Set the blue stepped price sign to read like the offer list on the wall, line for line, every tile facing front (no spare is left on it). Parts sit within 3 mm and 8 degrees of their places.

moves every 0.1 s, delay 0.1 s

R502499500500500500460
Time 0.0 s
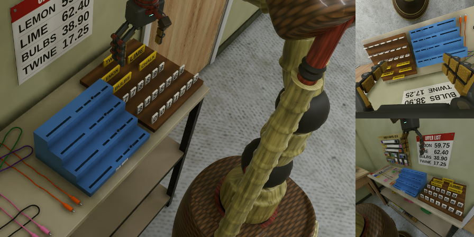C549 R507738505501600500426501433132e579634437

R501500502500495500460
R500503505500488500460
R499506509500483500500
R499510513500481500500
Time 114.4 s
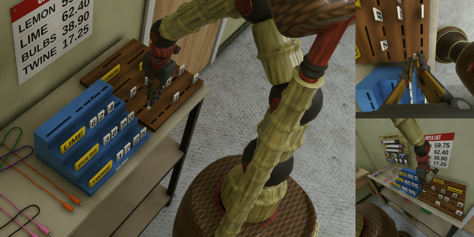C549 R522797517501600501582500442005e565649461

R455479486
R457484489
R465491492
R474496496
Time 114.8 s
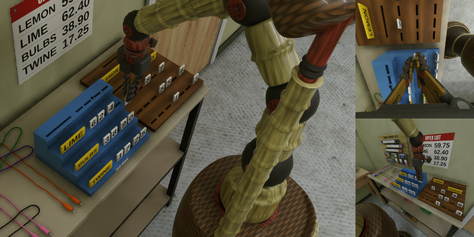C549 R503789512501600501582499442005e559648457

R485499498
R494499499
hold
hold
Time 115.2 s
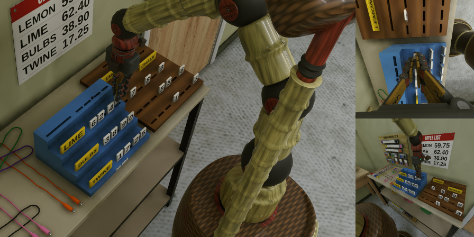C549 R497789511501600500582499443005e556649458

hold
hold
R502502501
R502506501499500499500
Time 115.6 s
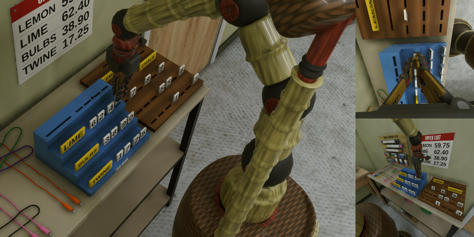C549 R497789511501600500582500443005e556649458

R502510501
R501511500
R502509500
R502504500
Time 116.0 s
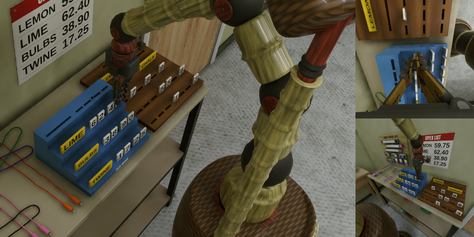C549 R497794511502600499582498443005e553651460

R502501500
hold
hold
R502499500500500500512
hold
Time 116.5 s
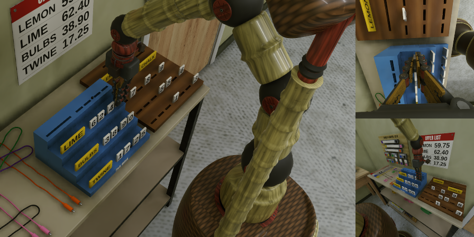C549 R497794511501600499582498443005e553652460

hold
hold
hold
hold
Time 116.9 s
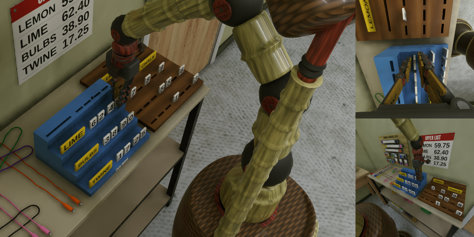C549 R498795511502600499582498442018e553652460

R501492499
R501482499
R502476504
R504477513
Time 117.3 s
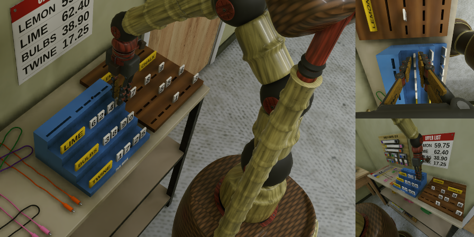C549 R497790511501600499582498443018e554651459

R504485524
R500495535500500501500
R496505543
R493514547
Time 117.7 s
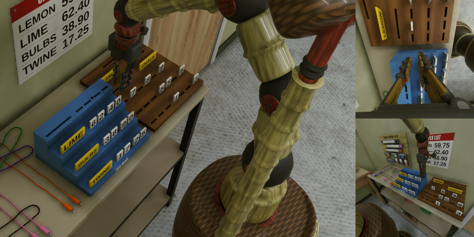C549 R498786522501600499582499443018e555650462

R491521548
R489525548
R488526545
R489526540502500501500
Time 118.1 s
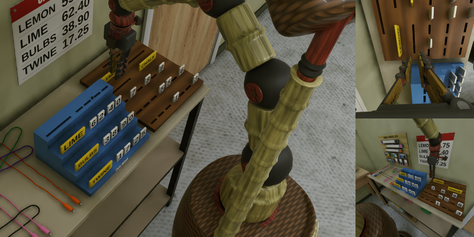C549 R493796543501600498582498443018e548661477

R491522532
R493516523
R496508513
R499503504
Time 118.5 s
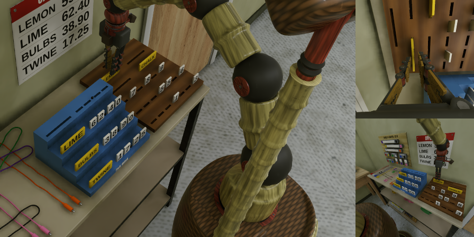C549 R489805555501600499582499443018e542672488

hold
R501498499
hold
R500505500
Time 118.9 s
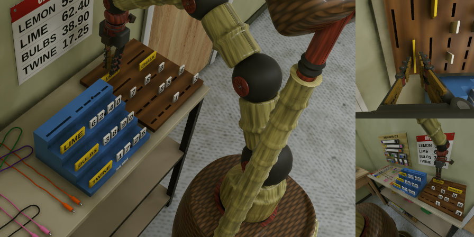C549 R489805556500600500582500443018e542673489

R501518500
R501522499500500500482
R501515500
R501504500
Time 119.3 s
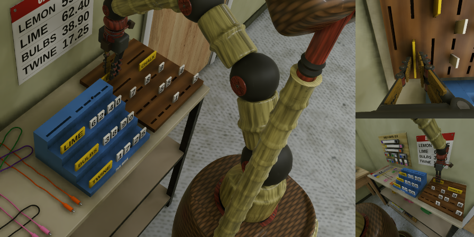C549 R488812556500600500582499443018e540676490

hold
hold
hold
hold
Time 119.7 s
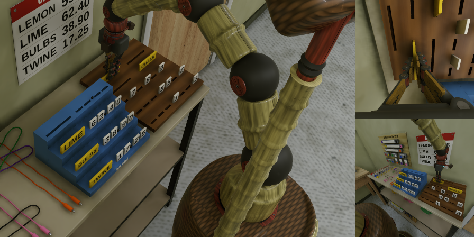C549 R489813556500600500582500443005e540677491

hold
R501493499
R501483499
R497474494
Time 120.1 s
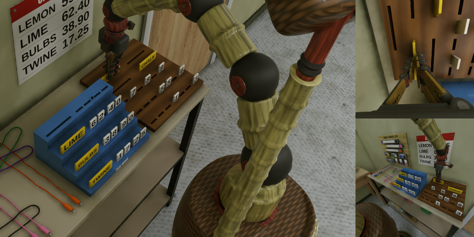C549 R489812556500600500582500443005e540677491

R492469485
R486467474
R480465467
R477466461
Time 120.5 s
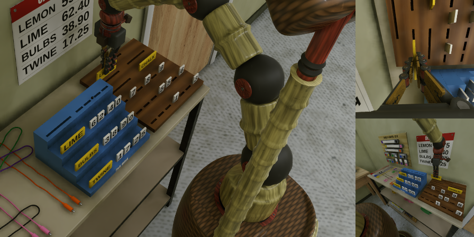C549 R484799549500600501582500443005e541669484

R476469457
R476472455
R477474453
R478476452
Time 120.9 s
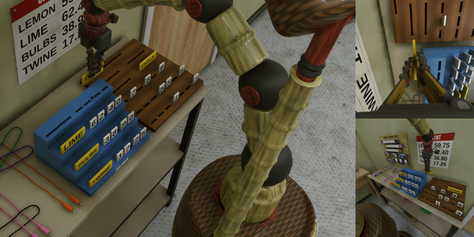C549 R473787531500600501582500443005e540661472

R479479450
R480484448
R481488446
R483492446
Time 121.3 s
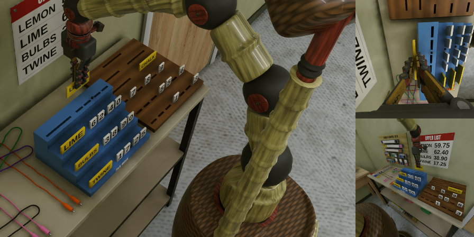C549 R464780509501600501582500443005e540656460

R486497445
R489500447
R491502451
R493502461
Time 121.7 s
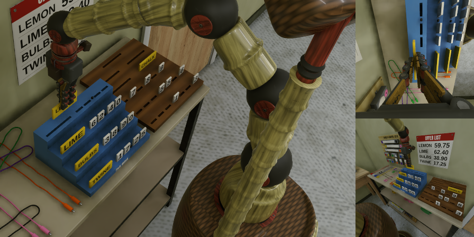C549 R458779487501600501582500443005e539653450

R496502473
R499501485
R501499494
hold
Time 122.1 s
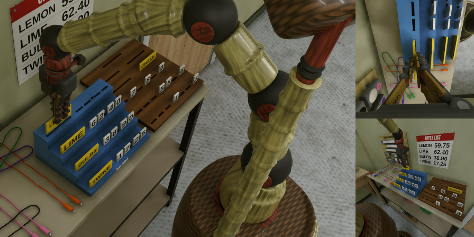C549 R456780476500600501582500443005e538652445

hold
hold
R501502500
R501506500
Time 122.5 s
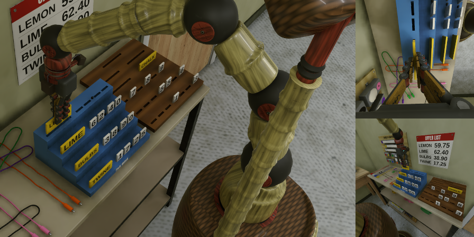C549 R456780476500600500582500443005e539652445

R501510500
R502510500
R502508500
R502505500
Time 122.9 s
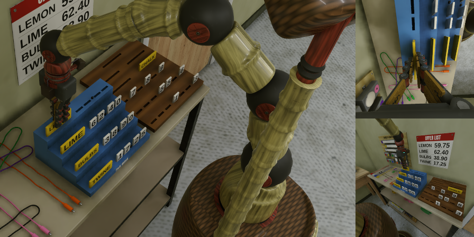C549 R456785476501600500582500443005e537654446

hold
hold
R501499500500500500512
hold
hold
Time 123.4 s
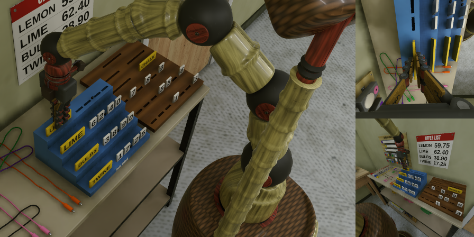C549 R456786476500600500582500443005e536654446

hold
hold
hold
R502495500
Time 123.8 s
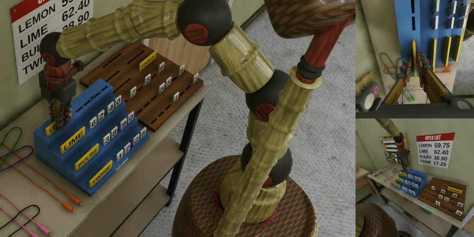C549 R456786477501600500582500443018e536654446

R502486500
R504478502
R512477511
R523482523
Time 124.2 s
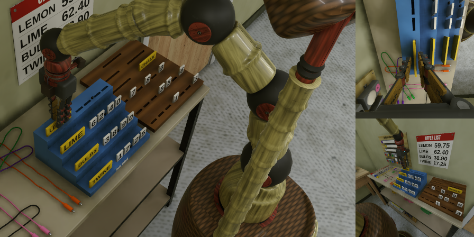C549 R456782477500600501582500443018e538652445

R534488533
R541495537
R545501538
R546505537
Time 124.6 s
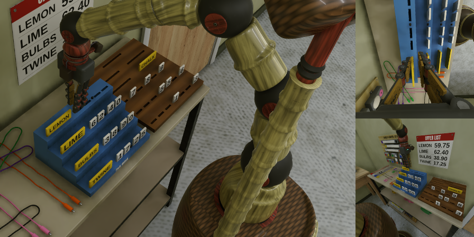C549 R468777489500600500582500443018e547649448

R546509536
R545511535
R546513535
R545515536
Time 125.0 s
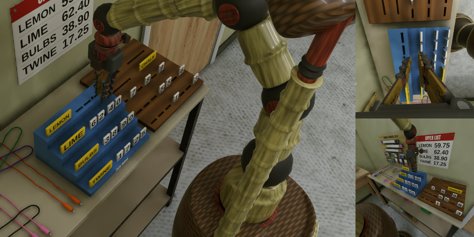C549 R487781504500600500582500443018e554647453

R545517536
R544518536
R543519536
R542521536
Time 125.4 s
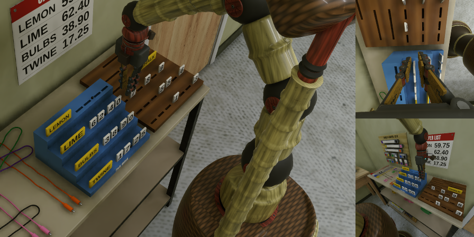C549 R505788519500600499582500443018e559649461

R541522537
R540522537
R538522536
R536521533
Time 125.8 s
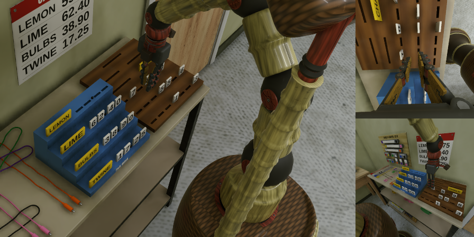C549 R522797535500600499582500443018e562654472

R528516526
R519511518
R509504508
R503501501
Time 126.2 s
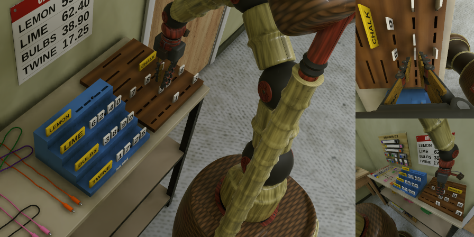C549 R534804546500600499582500443018e565658481

hold
hold
hold
hold
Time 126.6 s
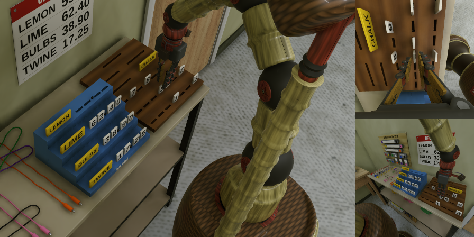C549 R534805547500600500582500443018e565659481

R499498499
hold
hold
hold
R501512499
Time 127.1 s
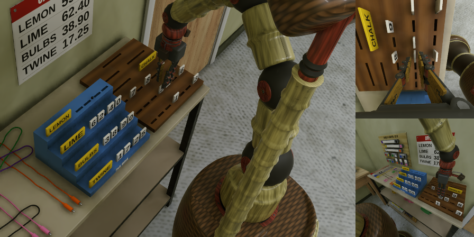C549 R534805547500600500582500443018e565659481

R501523499500501500482
R501521499
R500509499
R500501499
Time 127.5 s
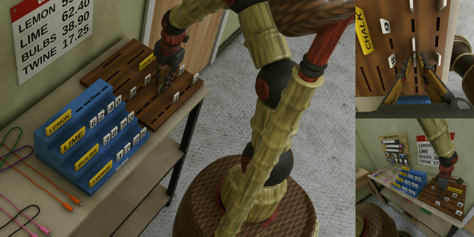C549 R534812547500600499581499442018e564663485

R501499498
hold
hold
hold
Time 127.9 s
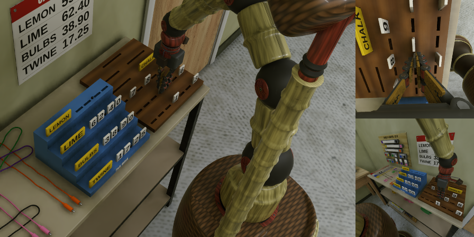C549 R534813546500600500581500442006e564663485

R500497499
R500489499
R499479498
R492472493
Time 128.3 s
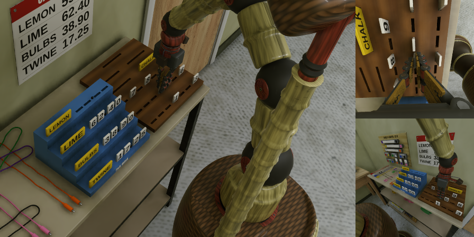C549 R534812546500600500581500442005e564662484

R482471486
R472470481
R466470476
R462471472
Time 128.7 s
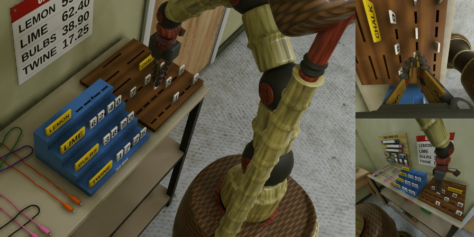C549 R527800542500600500581500442005e563656476

R460472469
R459473468
R458476467
R458479465
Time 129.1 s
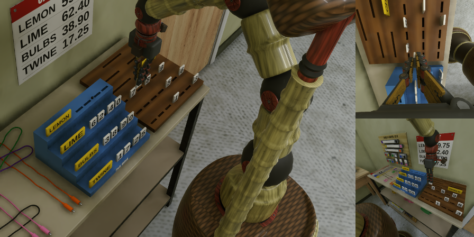C549 R510789530501600501581500442005e560651466

R458481464499499501500
R459483463
R460486461
R461491461
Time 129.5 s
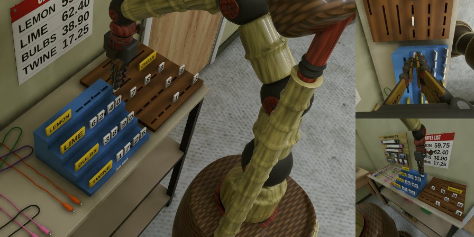C549 R493781515501600501582500443005e555648458

R462495463
R464498468
R468500474
R477502482
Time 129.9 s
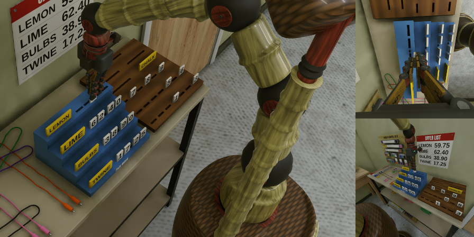C549 R476779500501600501582500443005e549649452

R485502489
R494501495
hold
hold
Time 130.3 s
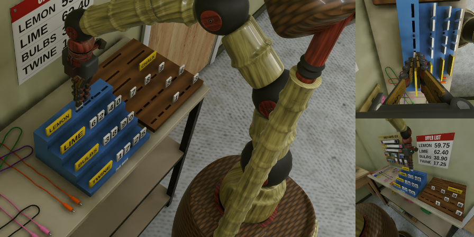C549 R468780494501600500582500443005e544651451

hold
R501499499
hold
R502499500
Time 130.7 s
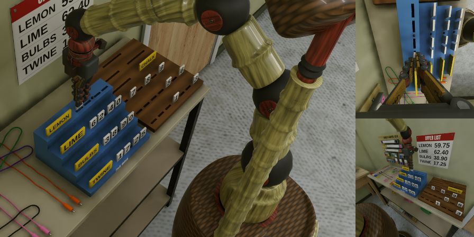C549 R468780494500600500582500443005e544651451

hold
hold
hold
hold
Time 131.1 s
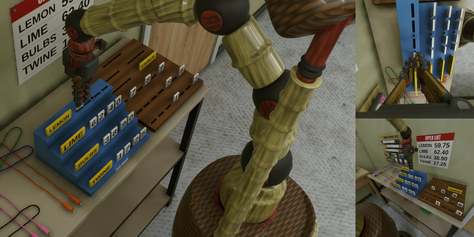C549 R469780494500600500582500443005e544651451

R502502500
R502505500
R502509500
R501510500
R502509499
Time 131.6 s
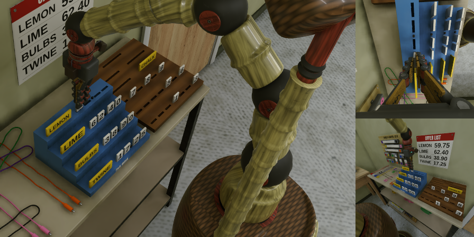C549 R469783494500600500582500443005e544652452

R502505500
hold
hold
R501500500500500500512
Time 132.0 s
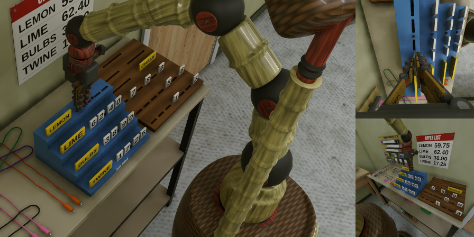C549 R469786494500600500582500443005e542653452

hold
R502499500
hold
hold
hold
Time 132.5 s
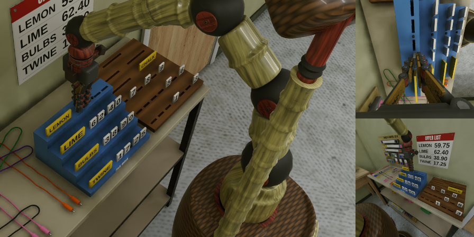C549 R469786494500600500582500443011e542653453

hold
hold
R501493500
R501483500
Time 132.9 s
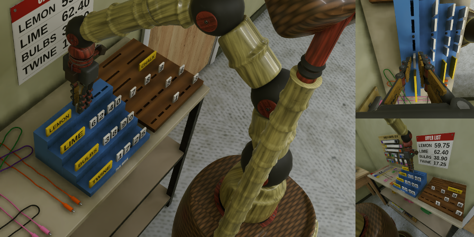C549 R469786494500600500582500443018e542653452

R506477506
R514481517
R523490529
R530498537
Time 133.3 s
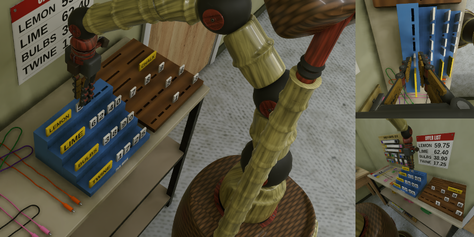C549 R471779497500600500582500443018e546650452

R534503542
R537507543
R538510543
R538513543
